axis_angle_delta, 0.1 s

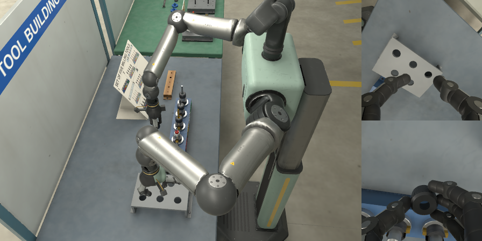R 536 -115 140, 1 1 -100, 21 -98 -1, 33, tips 0 -23 144, 23 18 145, 0 28 147, -23 18 145. L 453 351 315, 1 0 -100, 85 52 1, 32, tips 0 26 145, 23 -103 129, 0 -24 146, -23 -102 129. Base. Camera 259 891 1346, 9 -65 -75, -99 -9 -5

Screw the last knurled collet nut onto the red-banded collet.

right position: -3.3 1.4 3.7; rotation: 0.00 0.00 1.00 23.6; gripper: 1.8; thumb: 0.0 0.9 -0.2; index: 0.0 0.0 0.0; middle: 0.0 -1.4 -0.3; ring: 0.0 0.0 0.0
left position: 0.0 0.0 0.0; gripper: 3.2; thumb: 0.0 0.0 0.0; index: 0.0 0.0 0.0; middle: 0.0 0.0 0.0
base: 0.0 0.0 0.0
